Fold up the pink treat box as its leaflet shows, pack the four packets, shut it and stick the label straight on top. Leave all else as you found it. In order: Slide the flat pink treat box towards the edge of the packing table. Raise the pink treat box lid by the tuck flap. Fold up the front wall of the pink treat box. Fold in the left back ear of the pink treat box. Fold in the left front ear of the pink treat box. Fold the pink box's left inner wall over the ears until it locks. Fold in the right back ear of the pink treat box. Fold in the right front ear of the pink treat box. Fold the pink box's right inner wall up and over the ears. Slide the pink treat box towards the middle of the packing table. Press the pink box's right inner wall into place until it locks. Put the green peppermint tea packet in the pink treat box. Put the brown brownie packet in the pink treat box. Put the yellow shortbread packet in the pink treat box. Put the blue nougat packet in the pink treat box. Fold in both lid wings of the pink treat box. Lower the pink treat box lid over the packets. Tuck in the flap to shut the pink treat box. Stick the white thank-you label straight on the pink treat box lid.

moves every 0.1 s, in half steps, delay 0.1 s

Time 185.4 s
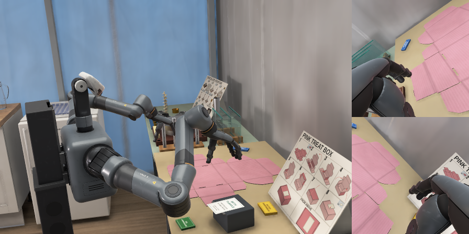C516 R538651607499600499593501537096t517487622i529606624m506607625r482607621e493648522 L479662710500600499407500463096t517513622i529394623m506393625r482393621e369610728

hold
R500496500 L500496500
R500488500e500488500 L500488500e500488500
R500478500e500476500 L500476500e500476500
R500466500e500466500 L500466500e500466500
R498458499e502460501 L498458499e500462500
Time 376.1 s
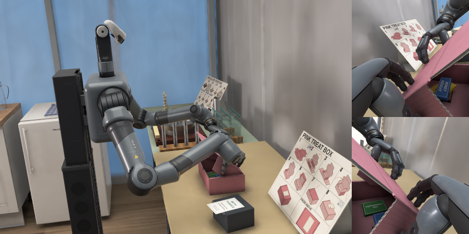C516 R547670630480586547559472576061t517508623i527588624m506585624r484581621e465642547 L542669671493586450424528559058t516492624i527416625m506418625r485422621e444644739

hold
Ri500499500 L489492517507494505500t501499500i500501500
L478480537512486509500t501500500
L465458536519478511500t500501500i500499500r500499500
L457436523526470516500t499502500m500498500r500498500
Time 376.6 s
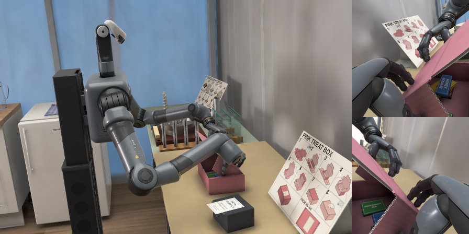C516 R547670629480586547559473576062t517507623i527588624m506585624r484581621e465642547 L540667675493588453420523556058t517491624i527415625m506418625r485422621e442642742

Rt500502500 L454420504529466519500t500505500i500495500m500493500r499493500
L454416485530464522500t500509500i501491500m500488500r499485500
L463426463532464523500t500507500i501493500m500491500
L471442440533464521500m500495500
L480456422533464521500
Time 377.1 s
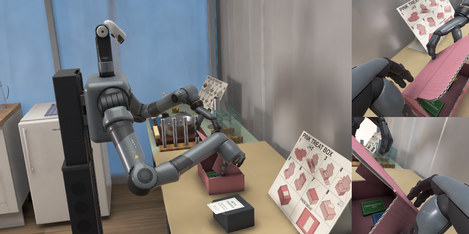C516 R547670630480586546559473576062t517508623i527588624m506585624r484581621e465642547 L528648675487596475405495530076t516499624i528407625m506407625r483408621e446637747

L485466409533464521500
L493478405529468519500e628454420
L501494411522474515500e611434437
L510512433514486509500e574442462
R500500500t501501501 L515524454504496501500e539460482
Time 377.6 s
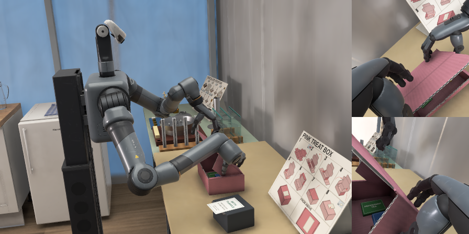C516 R547670629480586547559473576062t517508623i527589624m506585624r484581621e465642547 L524641653474597497404474495078t516501624i528406625m506406625r483406621e479627729

R512490490 L500530477500500496500e512474507
R527480478499498497500 L480534490499500491500e498484523
R537474480496492494500t500504500i500496501m500499500r500504500 L472540496499500487500e486500525
R541472492490486492500t499500499m500501500 L467546496499500485500
R537482514483480487500m500501500 L467548496501500485500
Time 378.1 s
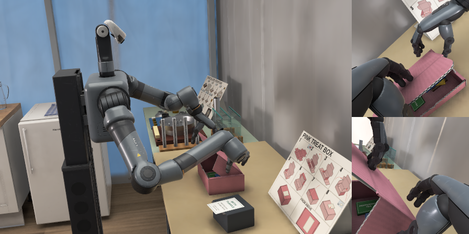C516 R552667626480587545556472578060t518509624i527586625m506584625r484582621e470640547 L523649646479598499403479492078t516501624i528406625m506406625r483406621e483620730

R520494520486484491500 L479532499
Rt500499500 L493512502499502497500
hold
L498502499499500502500
hold
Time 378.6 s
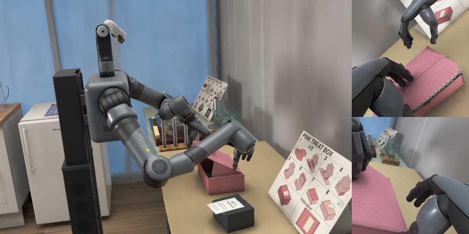C516 R557665628481592535546476586060t517508623i527585625m506585625r484585621e478637549 L519656646487599499401487493078t516501624i528406625m506405625r483406621e480623732

L500500500500500500500m500501500
hold
R504500506497496497500 L496508499501500498500i500501500
R511500517492488493500 L491518497501500496500
R518498532485478488500 L482534496501500492500
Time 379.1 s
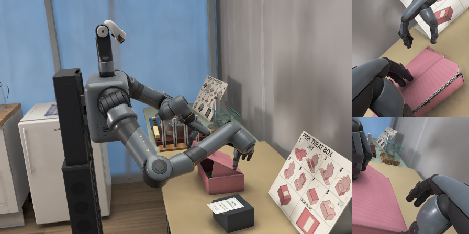C516 R558665629482592534544477587060t517508623i527585625m506585625r484585621e480636550 L518657646488599499401488492078t516501624i528406625m506406624r483406621e479624732

R524498545479470482500 L476546495500500487500
R527496553474464478500 L475552497500500483500
R527498555472462477500 L479554499501500481500
R521512557475464480500 L482552497500502483500m500502500
R516534559479470482500 L485548499501502485500e488510504
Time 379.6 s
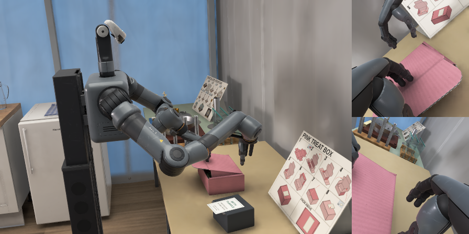C516 R564665640492599512515490598060t517508623i527585625m506585625r484585621e494630560 L514668645501600500400501492079t516501624i528406625m506405624r483406621e475628733

R506558553485480488500 L492534499502500490500
R494576545494492493500 L498514499500500496500
R487570529499498497500 Lm500502501
R481548512 L498500499
R486524503
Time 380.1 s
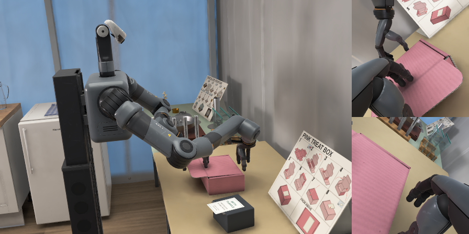C516 R564681652500600500498500600060t517508623i527585625m506585625r484585621e498631573 L513675645509600501401509493078t516501624i528407625m506406625r483406621e473629733

R494510500 Lm500502500
hold
hold
R496498499 L508508501501500492500
R494498498 L515514501501498481500
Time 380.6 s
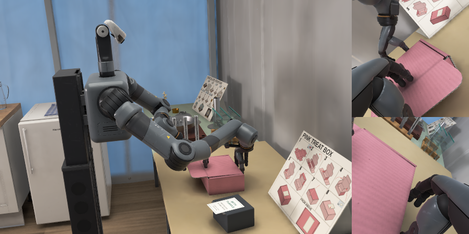C516 R563683653500600500498500600060t517508623i527585625m506585625r484585621e497632573 L512675645509600501401509493078t516501624i528407625m506406625r483406621e473629733

R492500499 L511516500501498475500
R494502500 L503516499502500473500
L502514501502500473500t501499500m500499500e500504494
L502514501502500473500m500498500
R498500499t502500501 L504510501503500475500
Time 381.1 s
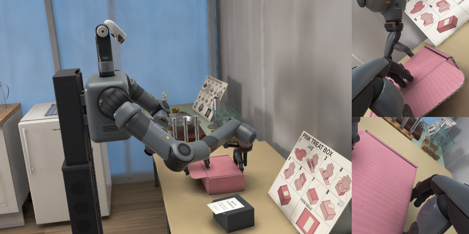C516 R562683652500600500498500600060t515508623i527585625m506585625r484585621e497633572 L515678645531595502405531492077t516501624i528407625m506408625r483406621e473631732

L504506501503500475500
L507496503502500477500
Rt503501500 L514484503501500479500t500498500
L524470505500500483500
L537464505500500489500t500495501e517478506
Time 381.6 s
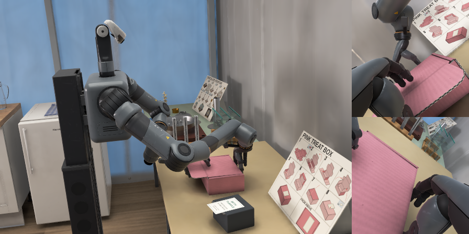C516 R562683652500600500498500600060t515508624i527585625m506585625r484585621e497633572 L517678645551586504414551493081t517504623i528407625m506406625r483406621e473633730

Rt502501500 L545468506500500500500e520474510
L550474508501500509500e517474511
L555488512500498517500e513476511
Rt507499500i500500499 L558500515500498523500
L558510517500498528500t499495501i500501500
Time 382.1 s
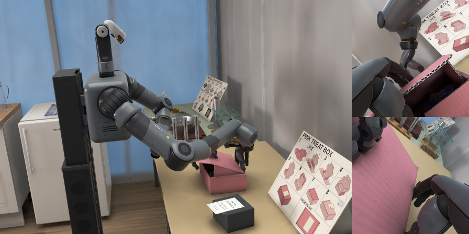C516 R563683652501600500500500600058t512510623i527586625m506585625r484585621e497632572 L526669646550587503414550494081t518503623i528406625m506406625r483406621e477627732

Rt511497500 L553520518501496530500t498494502
Rt512496501i500499500 L539532515501496526500i499509502m500508501r500504501
Rt512497501 Lt499491501i499512503m500506501r500505502
Rt512496501 Lt500486502i499515504m500508502
Rt513497500i500501500 Lr501506502
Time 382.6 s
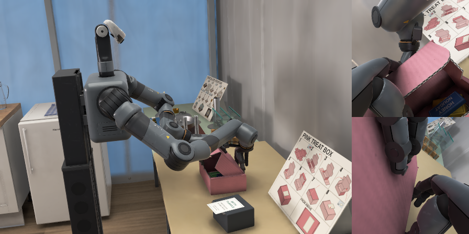C516 R563683652500600500499500600058t513509623i527584624m506585625r484585621e497632572 L533666646543590502410543493094t517506623i529394622m506395623r482398619e478624733

Lt500490501r500505502
Rt513497500 L507534511502498518500
Rt514497500 L500530511503498516500r500504501
Ri500501500 L497528509501498513500
L493524508502498511500r500504501
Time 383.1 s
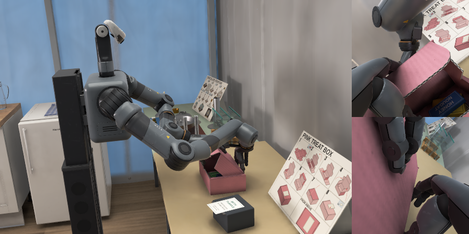C516 R563683652500600500498500600059t516509623i527584625m506585625r484585621e497632572 L532666647544590502410544494087t518497623i529394622m506394623r482397620e478624733

Rt512497500 L491520507502496511500
Ri500502500 L491516507502496511500t500497501i499514503r500504501
Rt509498500 Lt500499501i499513503m500508501r500503501
Rt507499500i500500501 L500516504500496511500i499512503
Rt505499500i500499500 L502514505t501498500m500507501
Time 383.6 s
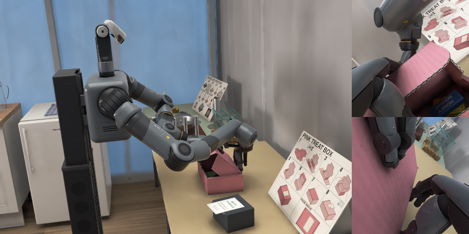C516 R562683652500600500497500600061t521507624i527586625m506585625r484585621e497632572 L529666647545589503411545494089t517499623i529394622m506394624r482396620e477625734

Rt504499501 Lt501495501r500503501
Rt503499501 Li499510503m500506501r500502501
Lt500500501i500503501m500502500r500501500
Rt503500500 Lt500501500i500499500m500499500r500499500
Rt503501499 Lt500501500r500499500
Rt502501499 Lt500501500i500500501m500499500r500499500
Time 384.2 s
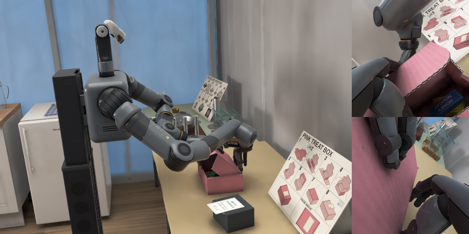C516 R562683652500600500497500600061t520507624i527585625m506585625r484585621e497632572 L529667647544590503410544494095t516503623i529391621m506392623r482394620e477625734

Lt500502500i500500501r500499500
Rt502500500 Lt500507500i500502502m500500501r500498500
Rt502500500 Lt501510498m500501501r500499501
Lt501507498i499510504m500503502r500500501
L507512505i499513506r500501501
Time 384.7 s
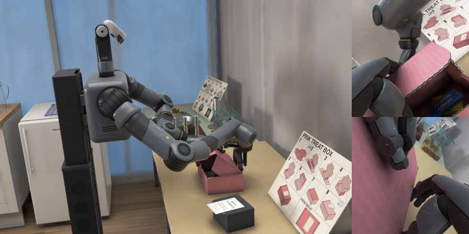C516 R561683652500600500498500600060t518508623i527585625m506585625r484585621e497633572 L529667647543590503410543494096t516513621i530384619m506390623r482391620e477625734

Rt502500500 Lt501500500i498515506m500504502r500501501e505496498
Lt501498500i498516506r500502500
Lt501496501i498515505m500504501r500503500
Rt503500501 Lt501494502i498516505m500504501
R500498500i500501500 Lt501494502i498516505m500505501
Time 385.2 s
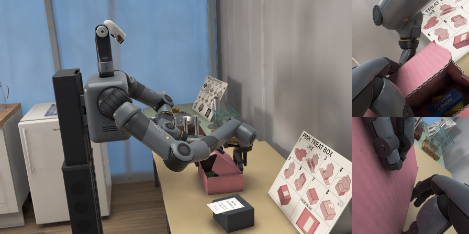C516 R562683652500600500498500600060t517509623i527585625m506585625r484585621e497633572 L529667647543590503410543494096t517514620i529390622m506391625r482393621e478624734

R507482494 L505514504502498505500t501493502r500502500
R514462486 L505514504503498503500t501492502i498516504m500505500
R513442464 L503514503501498503500i498517505r500502501
R505434442t501499500 L499514502499498502500t499497501
R495432428t499499499i500499500 L497516501501498503500i498517505m500505501r500503501
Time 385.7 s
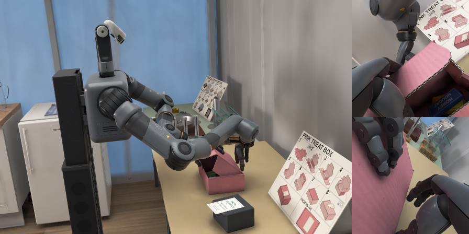C516 R563676648500600500498500600060t519509624i527585625m506585625r484585621e498630569 L529667647545589504411545494096t518508622i529392622m506392624r482394620e478625734

R488434423t497500499 L499516502502498501500i498518505m500506501
R479438424 L499514502
R468444431 L499514502501500503500
R452456446 L499514502501500503500
R437470462 Lm500507501r500503501
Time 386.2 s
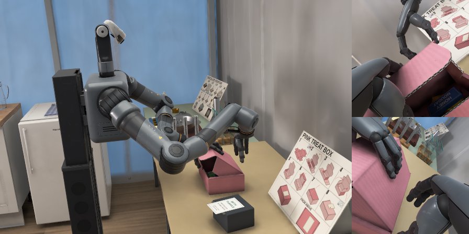C516 R559658628501600500499500600060t517509623i527585625m506585625r484585621e492626552 L529669647548588504413548494096t518509622i529392622m506392624r482394621e477626733

R441486474 L501510503500498504500
R452500484 L501510503t499497500r500504501
R467514492 Lm500507501
R480520497
R492514499 Lt499499501
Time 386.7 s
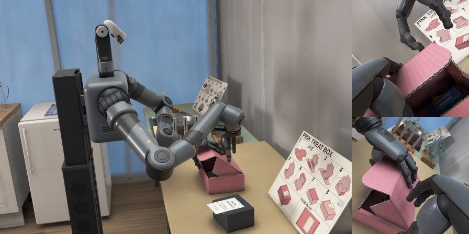C516 R544655621500600500499500600060t517509623i527585625m506585625r484585621e482627541 L529669647549587505413550494096t518507622i529392622m506392624r482394621e477626733

R498506499 Lm500508501
Lt499497501
Lr500504501
hold
hold
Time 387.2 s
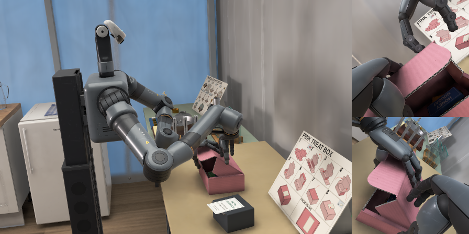C516 R543656621500600500499500600060t517509623i527585625m506585625r484585621e480627541 L529669647549587505413550494096t517509622i529392623m506392624r482394621e477626733

R504502501
Lr500505501
R503502503 Lm500509502
hold
R502502501
Lm500509501
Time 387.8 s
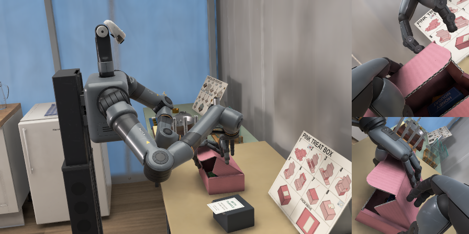C516 R543657621500600500499500600060t517509623i527585625m506585625r484585621e481627541 L529669647550587505414550494096t517508622i529392623m506392625r482395621e477626733

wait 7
Lt500497501
hold
hold
hold
hold
hold
Lm500509501
Lt499497501
hold
hold
Lt499497500m500510500
hold
hold
hold
Lm500509501
hold
Lm500509502
hold
Lt500499502i499507502m500491498r499492498
Lt500499500i501495497m500486496r499487495
Lt500497500i501495497m500486496r499487495
Li501495497m500486495r499487494
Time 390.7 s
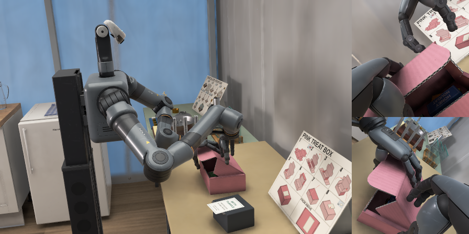C516 R543657621500600500499500600060t517509623i527585625m506585625r484585621e481627541 L529670647549587505413549494096t517510622i530389621m506385623r482388619e477626733

Li501492495m500490496r499489494
Li501489494m500493497r499492495
Li501488493m500495498r500496498
Lm500496499
hold
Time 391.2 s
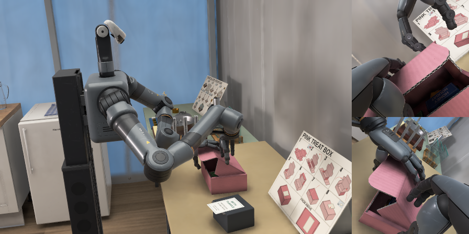C516 R544657621500600500499500600060t517509623i527585625m506585625r484585621e481627541 L529670648547588505412547493096t517509621i531375613m506369617r480372611e477626733

hold
hold
hold
L492486499498502506500
L484472498498504512500
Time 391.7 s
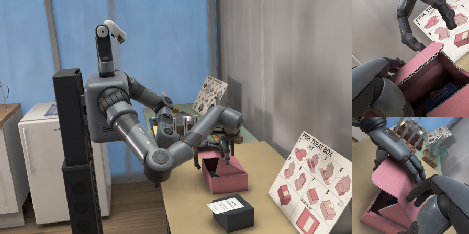C516 R544657621500600500499500600060t517509623i527585625m506585625r484585621e481627541 L529670648547588505412547493096t517508622i531372611m506367616r480372611e477626733

R496502500 L477458498499504521500e506482513
R494506500 L475450497498502527500e509478510
R492510499 L480446497497500531500e509482503
R490514498 L486450497498500533500e511486500
R488520498 L492460499500500530500e511488498
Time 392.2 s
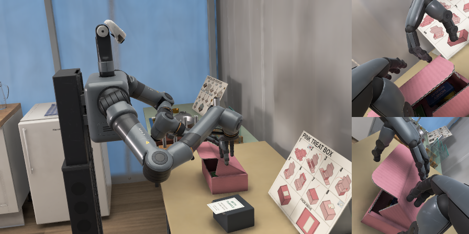C516 R543658621500600500499500600059t517509623i527585625m506585625r484585621e480628541 L523659647528596501404528495096t517508622i532372611m506367616r480372611e478622735

R486524497 L498472499499500525500
R485528499 L504486500499500519500
R485532499 L508500501500500513500
R488534498 L514512503500500511500
R492532499 L516524502499500508500
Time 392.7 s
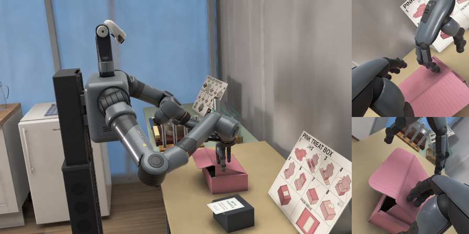C516 R539665620500600500499500600060t517509623i527585625m506585625r484585621e475630539 L522653646507600500400507495096t517508622i532372611m506367616r480372611e480620735

R492532499 L516538502
R494528498 L514548503
R498522499 L510546502
R498514499 L506538500
R500508500 L503522499501500498500
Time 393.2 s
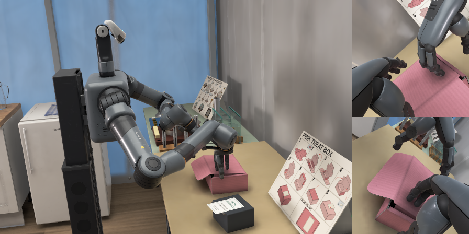C516 R537672620500600500499500600060t517509623i527585625m506585625r484585621e473632539 L525663647503600500400503495096t517508622i532372611m506367616r480372611e478623735

L500508500
R500500500 L500500500
hold
Ri500500501
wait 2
R498500499
hold
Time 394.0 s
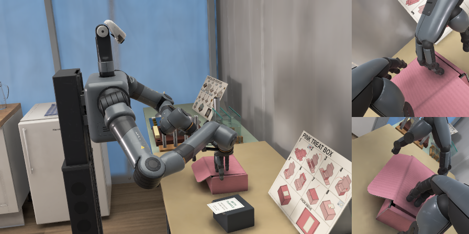C516 R537673620500600500499500600060t517509623i527585626m506585625r484585621e472632539 L526666647504600500400504495096t517508622i532372611m506367616r480372611e478624734

Ri500500499
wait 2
R512482502 L496504499500500496500t500492502i496533514m500532508r503527510e501496503
R525464507 L494506500500500489500m500537508r503532510
R541468522 L492508499501500485500i497526509m500530505r503526506
R556480538 L490508498502500484500m500512501r501507501
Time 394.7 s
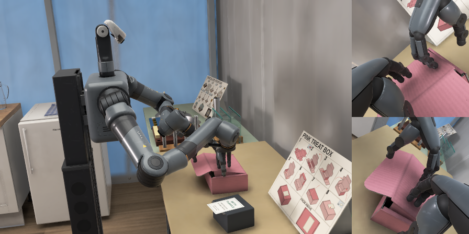C516 R541668621500600500499500600060t517509623i527585625m506585625r484585621e475631540 L525667647509600500401509495085t517502623i528401624m506399624r483399621e477623735

R568492553 L488510498500500483500t500493501i500505501m500498501r500504500
R578500561 L487512500500500483500t500485501i499509501m500498501
R580504566 L489514500502500484500t501482500i499511500m500501500
R577506567501500498500 L492518499502500484500t500488500i500507500
R567516566 L496522499500500489500t500514499i501493499m500504499
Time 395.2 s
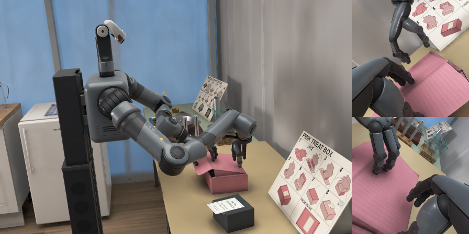C516 R560668637499600500498500600060t517509623i527585625m506585625r484585621e493629557 L523670647525597502403525495060t517486625i527415625m506403625r483405621e475626735

R554530567 L500524500500500496500t499520498
R528552562 L502522501t500520498m500501500
R502566552 L502520501t500512498
R484556530 L502518501500500494500i500499500e501500498
R479538511 L502514501501500485500t500497500
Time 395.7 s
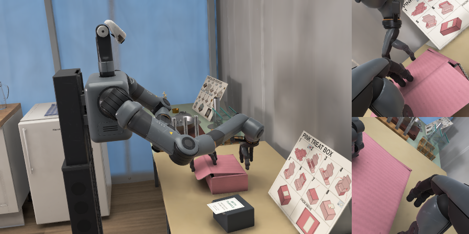C516 R568679653499600500498500600060t517509623i527585625m506585625r484585621e501628575 L523675647529596502404529495085t517508623i528407625m506406625r483405621e474629734

R486518503 L503512499501500481500t500493502i500501501m500501500
L501510498501502481500t500488503i500504501m500502500
L502508501501502481500t500487502i500506501m500503500
L504508501501500481500t501486501i500506500m500503500
L508506501501500481500t501487501i500505500m500503500
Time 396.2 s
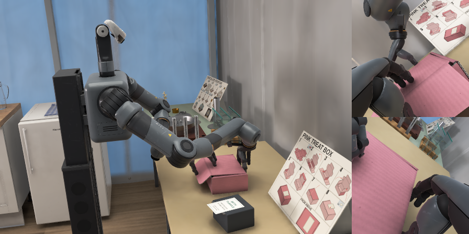C516 R566683654500600500498500600060t516509623i527585625m506585625r484585621e499631576 L524678647545589502411545496072t517498625i527411626m506408625r483405621e473630733

L512502502501500481500t500504499i501494499m500497500
Rt501500500 L522492504t500507499e509492499
Rt502500501 L530484505500498500500t500507498m500497500e514484503
L528478504500500511500t500502499
L522476504500500517500
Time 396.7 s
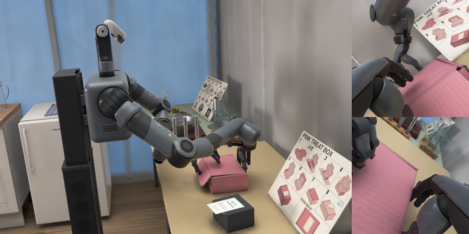C516 R566683654500600500498500600060t516508624i527585625m506585625r484585621e499631576 L529676647552586503415552496083t517506623i528406625m506406625r483405621e474630732

L518478503499500519500t500497501
L518478503499500519500t500496501
Ri500500501 L518478503499500519500t500495501
L516478502499500519500t500495500
L515480501499500519500e514480503
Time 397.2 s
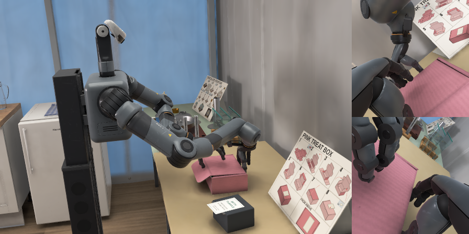C516 R566683654500600500498500600060t517508624i527585625m506585625r484585621e499631576 L533670648535594502407535495079t517502623i528406625m506406625r483405621e476625734

L516482502499500519500
Rt501501499 L518486503500500517500
Ri500500499 L515490501499500515500t499499501
L508494501498500510500t499500501
Lt500501500
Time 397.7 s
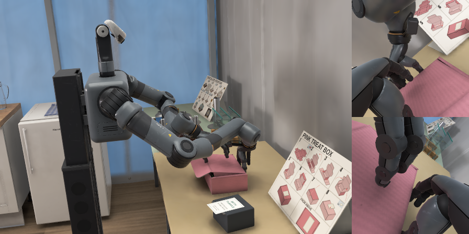C516 R566683654500600500498500600059t517509623i527585625m506585625r484585621e499631576 L537667648520598501402520495077t517500624i528406625m506406625r483405621e479621735

hold
Rt500499500
L496500499501500498500
L480494497500500494500
L459490495500500489500
L440498495501500485500e489514502
